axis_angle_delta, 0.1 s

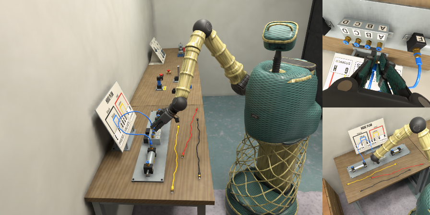R 779 -273 1020, 46 -51 -73, 74 67 0, 11. Base. Camera 1357 814 1793, -45 -77 -46, -84 54 -8

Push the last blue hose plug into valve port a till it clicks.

position: 0.0 -0.1 -0.3; rotation: -0.90 -0.42 0.10 0.7; gripper: 0.0
base: 0.0 0.0 0.0
